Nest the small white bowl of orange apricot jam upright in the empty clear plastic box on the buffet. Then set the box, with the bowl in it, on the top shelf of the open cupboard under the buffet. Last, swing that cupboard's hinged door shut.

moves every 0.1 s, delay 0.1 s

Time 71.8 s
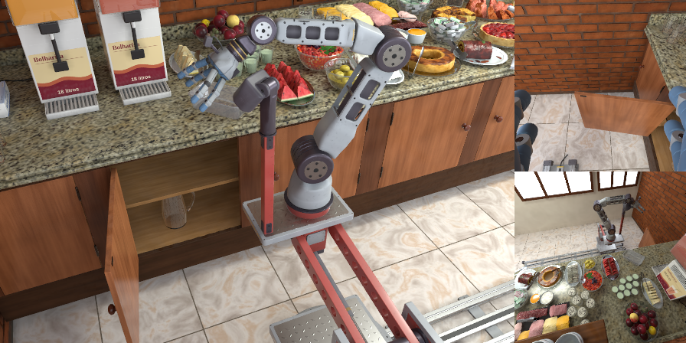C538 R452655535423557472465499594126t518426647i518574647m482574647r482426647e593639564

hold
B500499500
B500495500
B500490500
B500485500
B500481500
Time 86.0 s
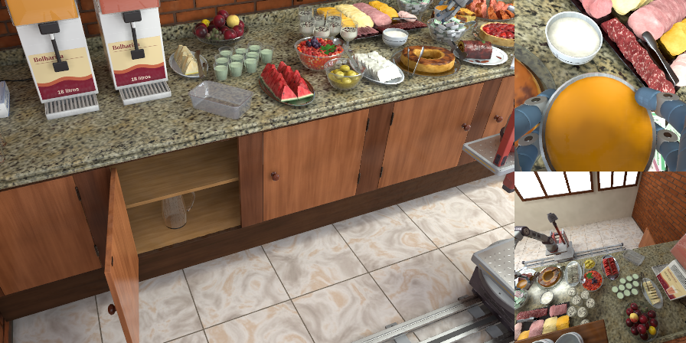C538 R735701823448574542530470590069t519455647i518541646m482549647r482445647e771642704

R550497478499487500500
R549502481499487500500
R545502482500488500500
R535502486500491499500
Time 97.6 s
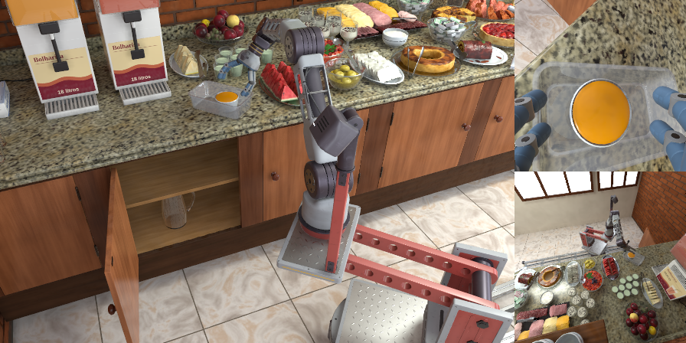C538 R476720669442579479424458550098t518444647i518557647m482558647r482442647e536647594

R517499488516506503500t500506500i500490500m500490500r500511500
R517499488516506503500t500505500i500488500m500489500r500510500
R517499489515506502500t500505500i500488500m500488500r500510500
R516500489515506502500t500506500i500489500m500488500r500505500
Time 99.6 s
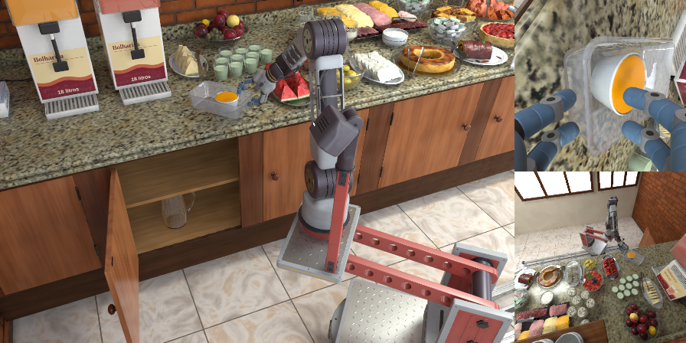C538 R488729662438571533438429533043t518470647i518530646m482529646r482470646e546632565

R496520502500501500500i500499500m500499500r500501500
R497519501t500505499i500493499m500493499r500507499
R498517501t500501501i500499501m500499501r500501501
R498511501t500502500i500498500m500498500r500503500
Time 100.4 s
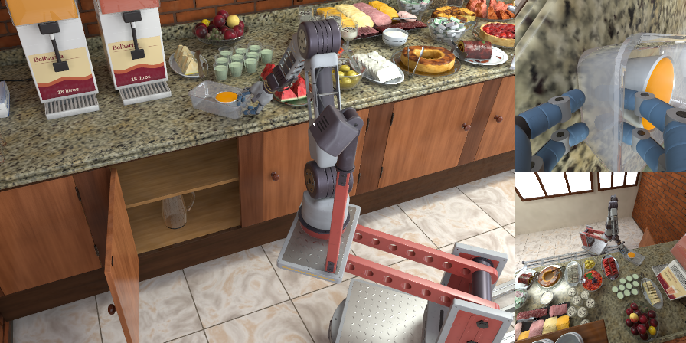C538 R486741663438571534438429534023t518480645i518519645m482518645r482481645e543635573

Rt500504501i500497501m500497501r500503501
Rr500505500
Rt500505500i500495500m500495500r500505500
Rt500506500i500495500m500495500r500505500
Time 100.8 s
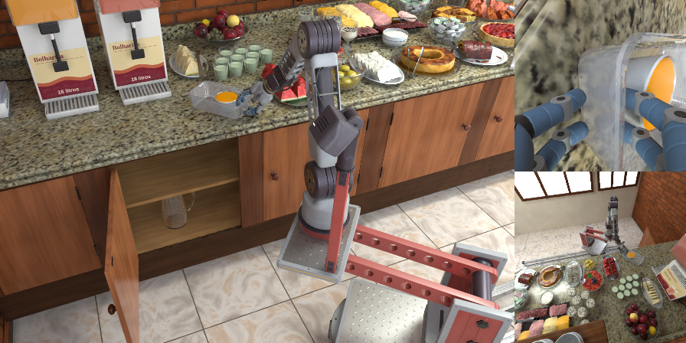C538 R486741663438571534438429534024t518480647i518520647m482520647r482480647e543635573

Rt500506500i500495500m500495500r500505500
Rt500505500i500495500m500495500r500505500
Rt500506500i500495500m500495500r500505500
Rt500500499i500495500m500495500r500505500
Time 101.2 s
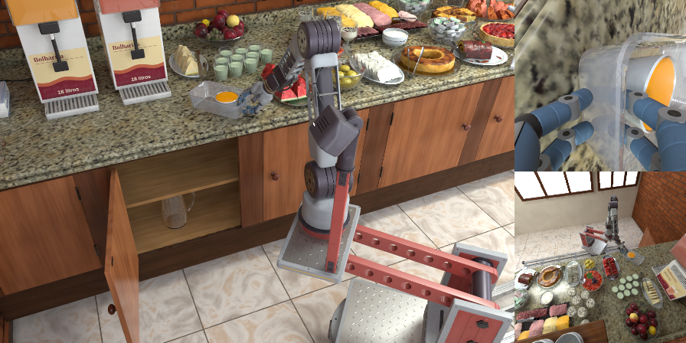C538 R486741663438571534438429534012t518486647i518515647m482514647r482486647e543635573

Ri500495500m500495500r500505500
Ri500495500m500495500r500506500
Rt500501500i500499499m500498499r500502499
Rt500508498i500490495m500489495r500511495
Rt500514494i500481490m500480489r500520489
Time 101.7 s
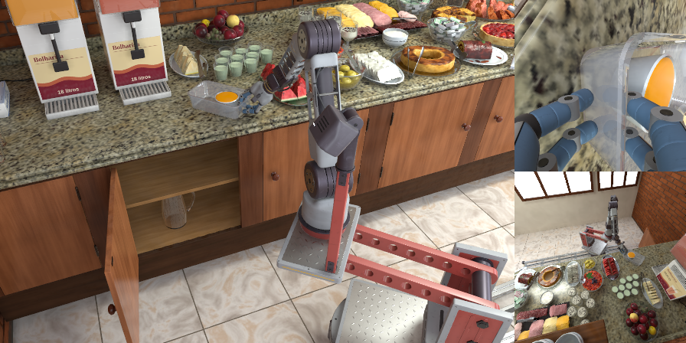C538 R486741663438571534438429534008t518487646i518511647m482510648r482489648e543635573

Rt500516492i500476487m500475486r500525486
Rt500512494i500476487r500526486
hold
Rr500525486
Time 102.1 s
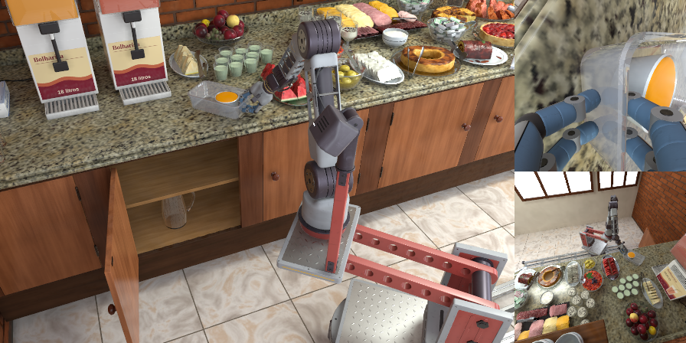C538 R486741663438571534438430534000t518493644i518509646m482509646r482490647e543635573

hold
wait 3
R500498500
hold
hold
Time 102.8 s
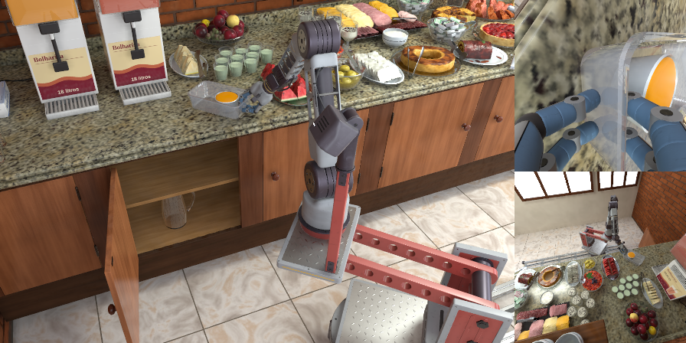C538 R486741663439572533437430535000t518493644i518509646m482509646r482490646e543635573

R500487500
R499474499
R496467495
R491466490501501501500t500510496
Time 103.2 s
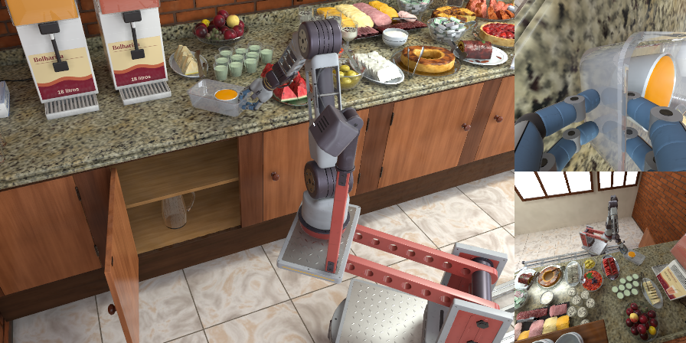C538 R486736663439572533437430534000t518493644i518509646m482509646r482490646e544633569

R482468481501503501500
R474472472501505502500
R469477465501506502500
R467479463501506502500
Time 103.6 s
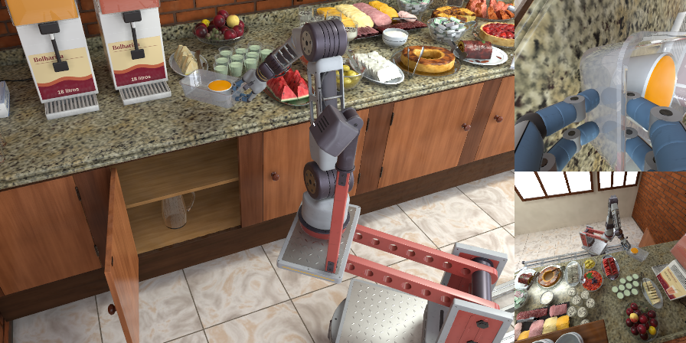C538 R479723655440572536439430537000t518493645i518509646m482509647r482491646e545630557

R466480463501505502500
R467480465501505502500
R471481467501505502500
R475484470500505502500m500475486r500523488
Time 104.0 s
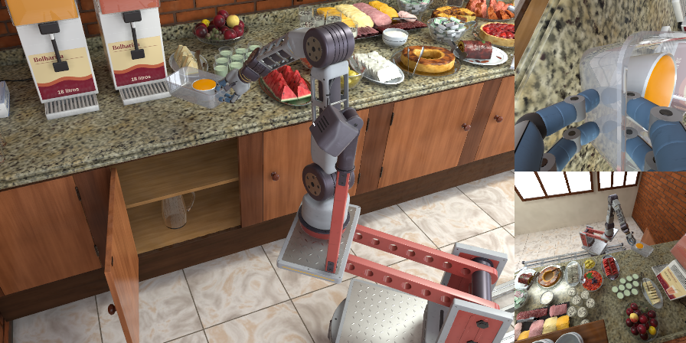C538 R464715640443571542442429541000t518493645i518509646m482509647r482491646e547627544

R478487472500505501500
R481489474500504501500
R483491474501504502500
R485493475501504502500
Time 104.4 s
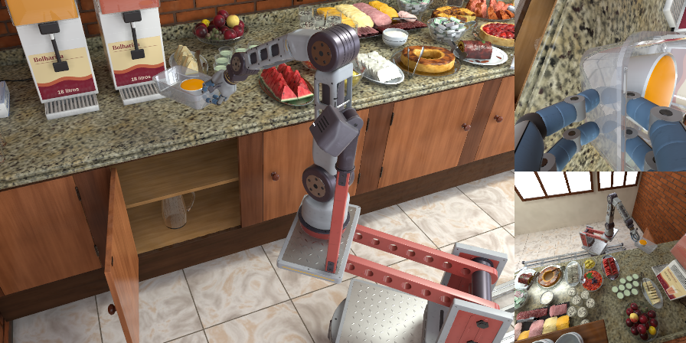C538 R454710628446571545445430545000t518493645i518509646m482509647r482491646e549627538

R488495477501503502500
R491497480500503502500
R495498488
hold
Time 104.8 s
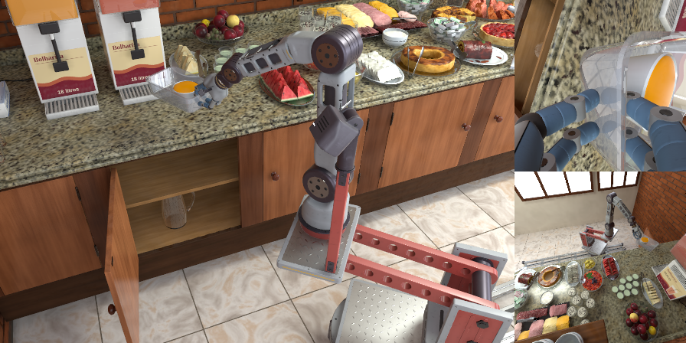C538 R449708618448571548448429548000t518493645i518509646m482509647r482491646e551627535

R500498500501500501500
hold
hold
R501499501
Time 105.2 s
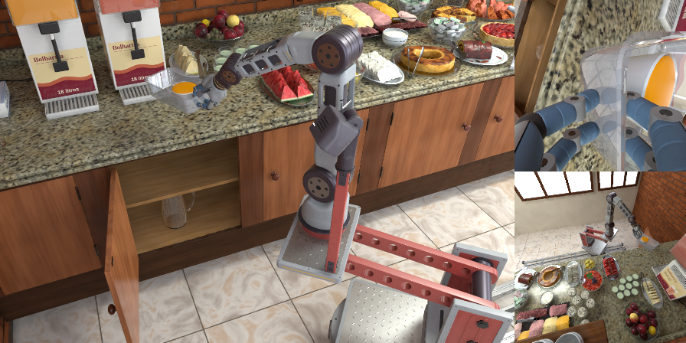C538 R448708617448571548448429549000t518493645i518509646m482509647r482491646e551627535

hold
R499499494501501501500
R495498482501503501500
R492499470501505501500
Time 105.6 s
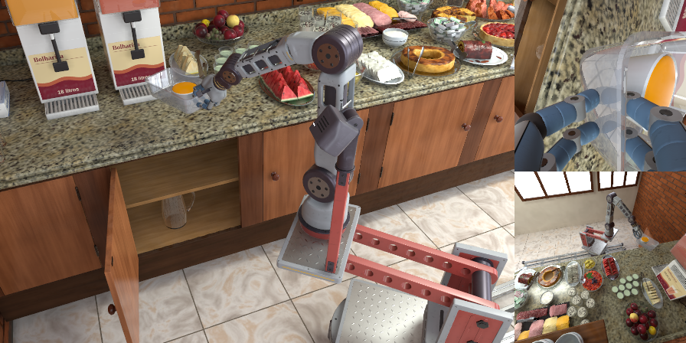C538 R448708616449571548449429549000t518493645i518509646m482509647r482491646e551627535

R490500460501506501500
R490503453501506501500
R492506449501507502500
R495508447501508502500t500509495i500476486m500474484r500522489
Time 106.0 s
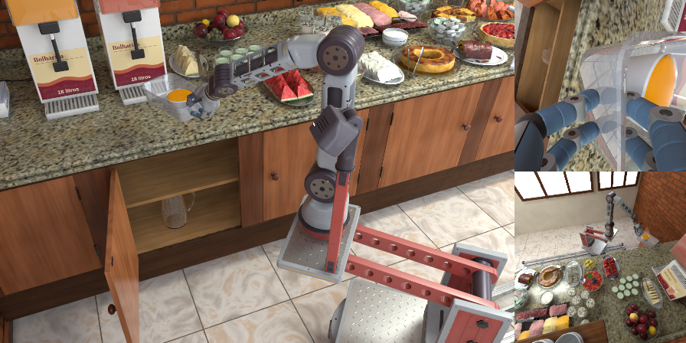C538 R444709600453571553452430553000t518493645i518509646m482509647r482491646e553627534

R498510447501508502500m500475485
R500514448500507501500
R500517448500507501500
R499522450501508501500
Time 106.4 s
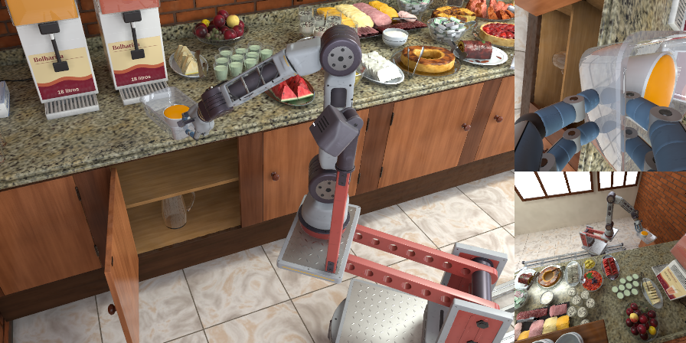C538 R442714577459570558459429558000t518492644i518508646m482509647r482491646e552627533

R497528454501508501500
R496535460500508501500
R495541466500508501500
R494546473501507501500t500510496i500477487m500474484
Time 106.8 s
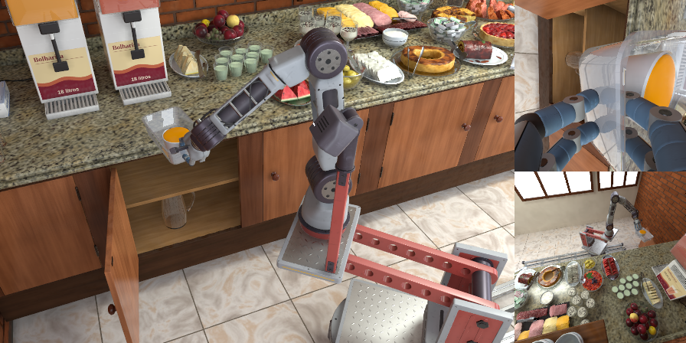C538 R441727557466570562467429562000t518492644i518508646m482509647r482491646e539628531

R493549480501506501500
R493551487500506500500
R492552492500506500500
R492553495501505501500
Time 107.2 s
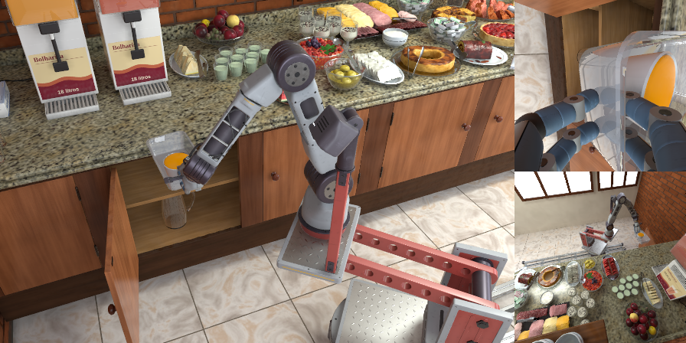C538 R438748548473571565473429565000t518492645i518508646m482509647r482491646e517634523

R493553496501505501500
R493553496501505501500
R492553496501505501500
R491553498501505500500
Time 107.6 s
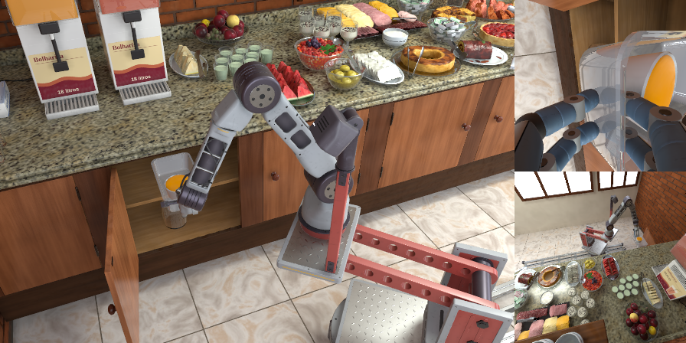C538 R435772546478570567479429567000t518492645i518508646m482509647r482491646e495646516

R490552501500505500500
R488550507501505501500
R486549513501505501500
R484545521501504501500
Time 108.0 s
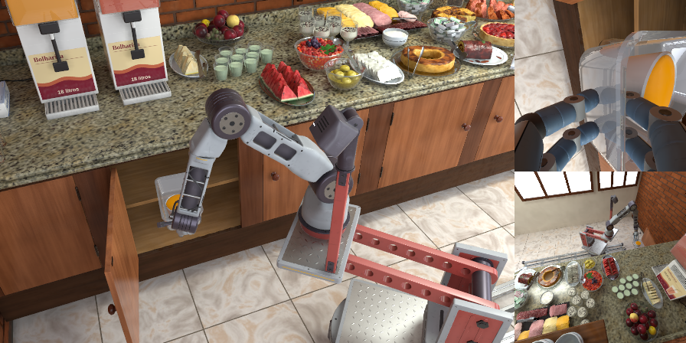C538 R430795547484571569484429569000t518492645i518508646m482509647r482491646e476663512

R482539529501503501500
R480531537501503501500
R479523543
R479515546501501500500
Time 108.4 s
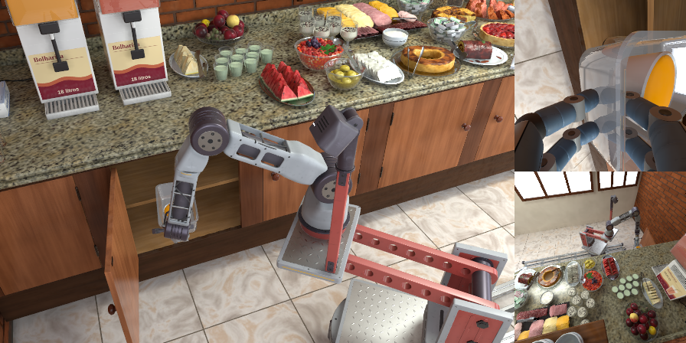C538 R423813559488571570488429570000t518492645i518508646m482509647r482491646e463680520

R480508548
R480504550
R480501551
R480501550
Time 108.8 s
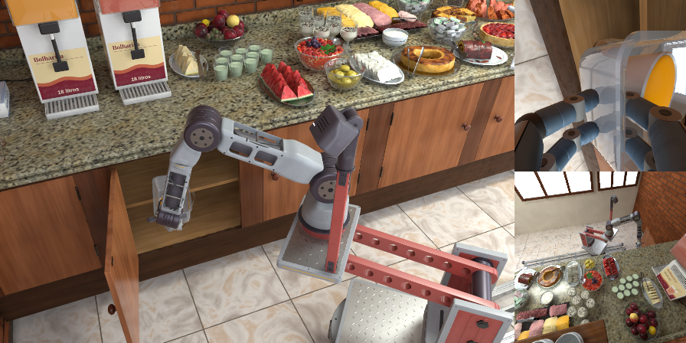C538 R414818581489571569489430570000t518492645i518508646m482509646r482491646e458686536

R480500550
R480500551
R480500551
R480500550t500509496i500477486r500521490
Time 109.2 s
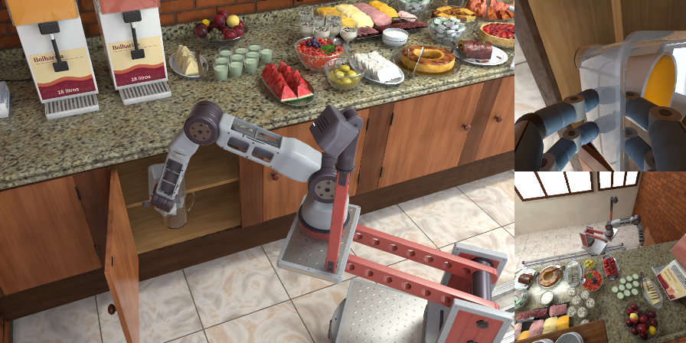C538 R406819603489571569489430570000t518492645i518508646m482509646r482491646e457691551

R481501550
R483501547
R486501543
R489502538
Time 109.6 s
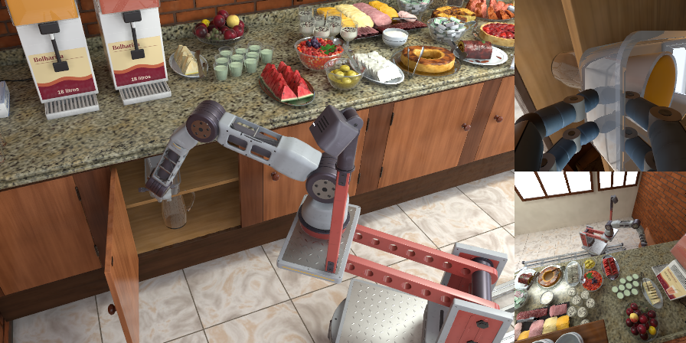C538 R398820625489571569489430570000t518492645i518508646m482509646r482491646e458699564

R493504533
R496507524
R497510513
R498511505501500500500t500505498i500487494m500486493r500511496
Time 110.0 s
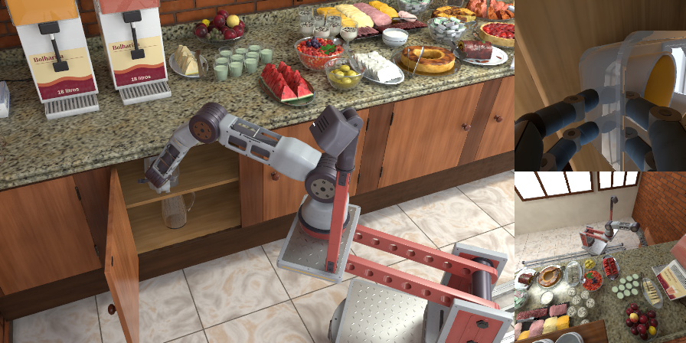C538 R395823640489571569489430570000t518492645i518508646m482509646r482491646e459706572

Rt500501500i500499500m500499500r500501500
Rt500499500i500501500m500501500r500499500
hold
Rt500499500i500500499m500500499r500499500
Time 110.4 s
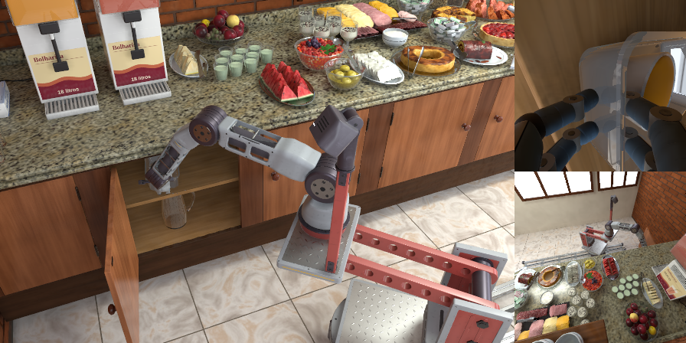C538 R395825641489571569489430570002t518491645i518509647m482510647r482490646e458709573

Rt500499500i500501499m500501499r500498500
Rt500495500i500505499m500505499r500495500
Rt500488500i500511499m500511499r500491500
Rt500483501i500515500m500514499r500488500
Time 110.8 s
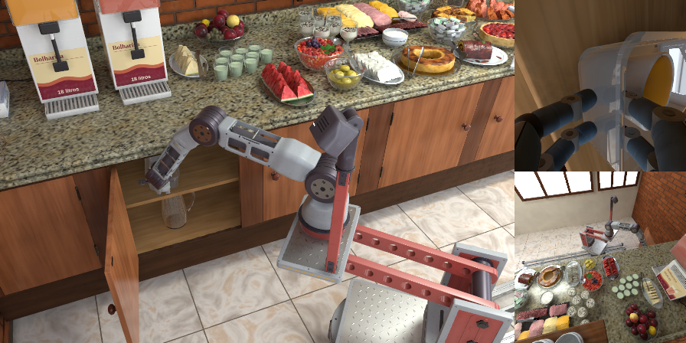C538 R395825641488571570489429570006t518489645i518511646m482512647r482488646e458709573

Rt500485501i500514501m500513500r500487500
Ri500510501m500510501r500489500
Rt500497501
hold
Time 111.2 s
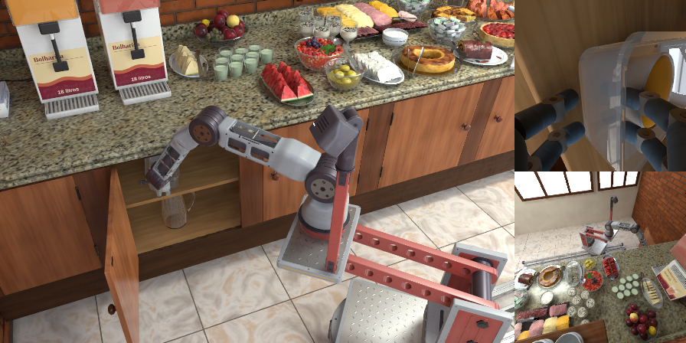C538 R395825641489571570489429570038t518472646i518526646m482526646r482475646e458709573

Rm500501500
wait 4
R500501500
hold
hold
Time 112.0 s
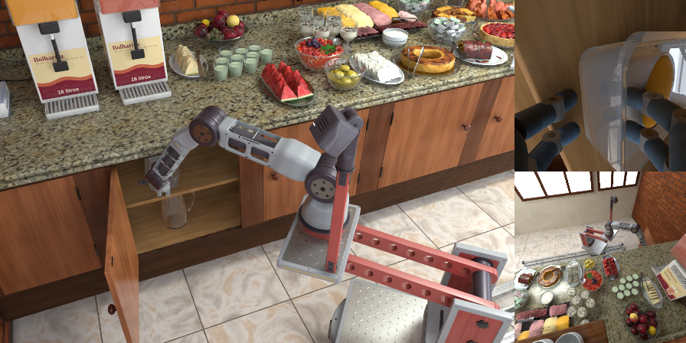C538 R395826641489571570489429570041t518471647i518528647m482529647r482471646e458709573

hold
R500491497504500501500
R501483493508500501500
R502477486509500501500
R504476480508500501500
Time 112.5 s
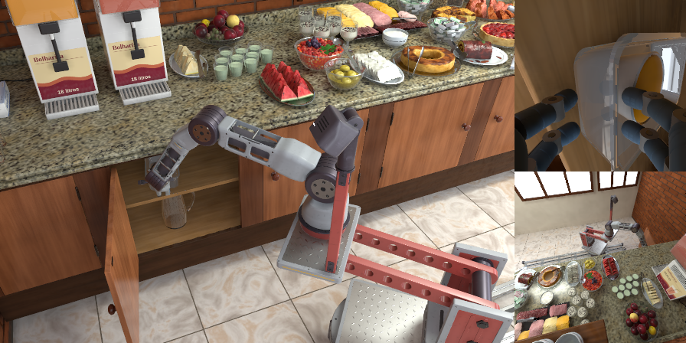C538 R395822640488566574489425566041t518471647i518528647m482529647r482471646e458707571

R506475468505500501500
R508476458
R508474453499500500500
R507474452t500501500i500499500m500499500r500501500
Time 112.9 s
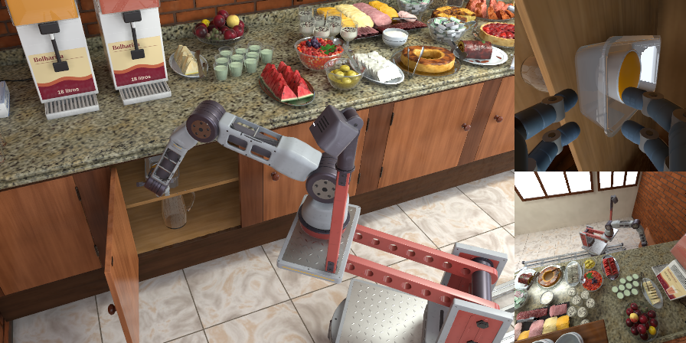C538 R397811626487560579490420560041t518471647i518528647m482529647r482471646e458696561

R505474451499501499500
R504474451499501499500t500502500i500498500m500498500
R502473451498500499500t500502500i500497500m500497500r500502500
R500473451498500499500t500506498i500492498m500491498r500508498
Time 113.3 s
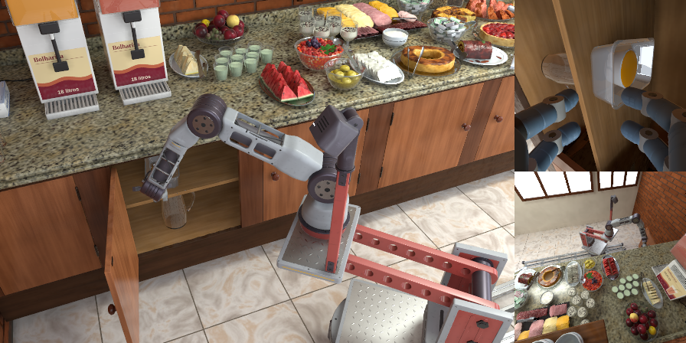C538 R399800605487562578490421561039t518472647i518528647m482528647r482472646e461683547

R499473451498501500500t500502500i500498500m500497500r500502500
R499473452498501500500t500502500i500498500m500497500r500502500
R499473452498500499500t500506499i500492498m500492498r500508499
R498473452498500499500t500502500i500498500m500498500r500501500
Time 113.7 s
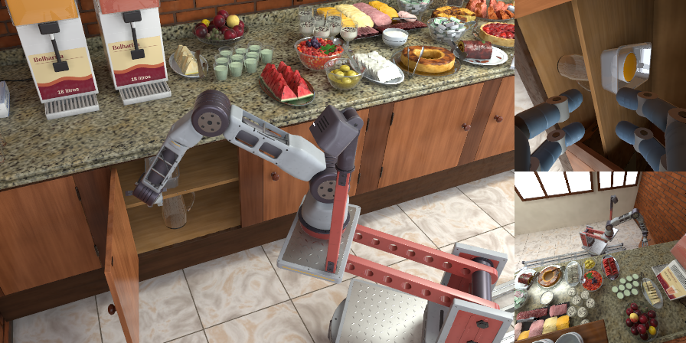C538 R399788584487564576490423563031t518476646i518523646m482523646r482475646e466673534

R498473452497500499500t501500500i500501500m500500501
R498473452t500503500i500497500m500496500r500503500
R498473452498500500500t500500501i500501501m500500501r500499501
R498473451498501500500t500504500i500497501m500497500r500503501
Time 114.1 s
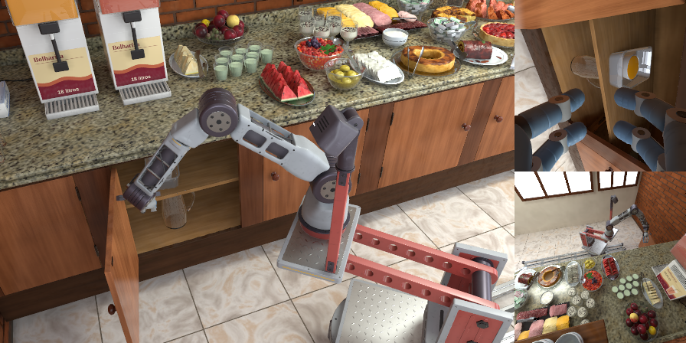C538 R398776562488567573489426566026t519478646i518521646m482520646r482478646e471667523

R498473452498501499500i500498501r500503501
R495474452498500499500t500503499i500496499m500495499r500504499
R488477453498500500500t500508498i500488496m500487496r500512496
R479480454498500500500t500502500i500498500m500498500r500502500
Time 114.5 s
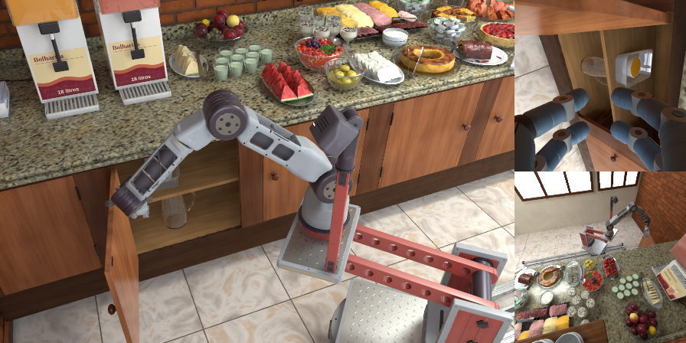C538 R396765541489569571489428568020t519482646i518518646m482517646r482482646e476663514

R468485459i500499500m500499500r500501500
R460490465t500503499i500495499m500495499r500506499
R454495471t500498501i500502501m500502501r500498501
R451499476t500503499i500496499m500496499r500504499
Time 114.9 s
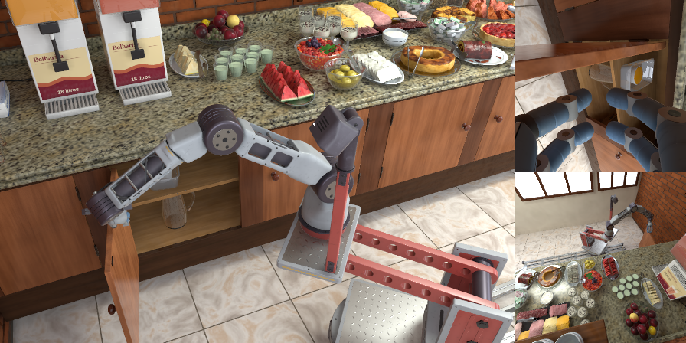C538 R383758523489571570488429570012t518485646i518513645m482512645r482486645e471672505

R456508481t500498501i500504502m500505502r500496502
R463515485500500501500t500499501
R471522489
R483535493
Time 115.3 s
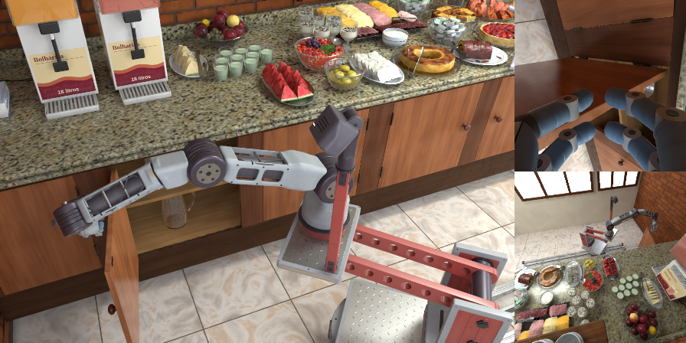C538 R365760515489571570489429570012t518486646i518513646m482513646r482486646e459696500

R494541497
R499534499m500501500
R500522500
R501511500
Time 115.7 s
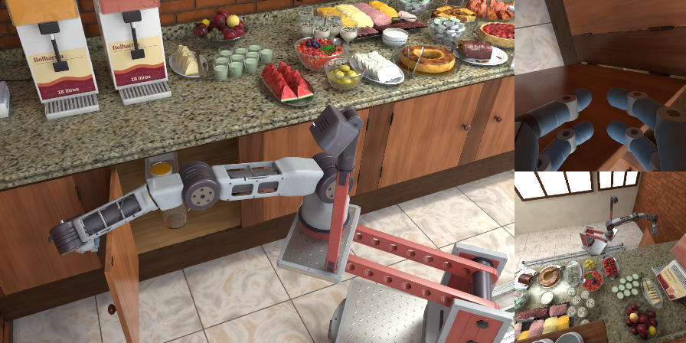C538 R361775513489571570489429570014t518485647i518515647m482514647r482485647e455712499

hold
hold
hold
R512499503
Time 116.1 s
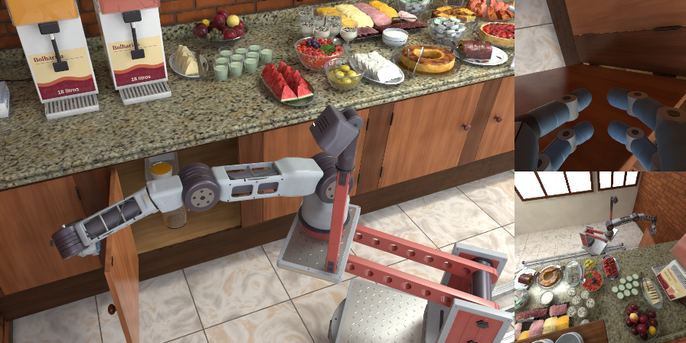C538 R361778513489571570489429570014t518485647i518515647m482515647r482485647e455712498

R525500505
R537498507
R545501510500501499500
R550499514499502499500
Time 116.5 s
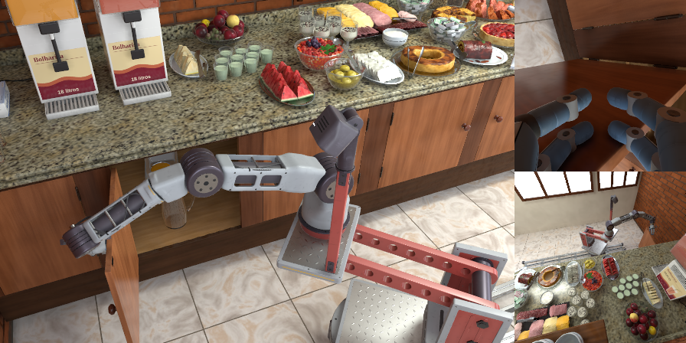C538 R370778514488570570489429569014t518485647i518515647m482515647r482485647e460697499

R548500516
R546500518500502500500
R545501520
R544502523500501498500
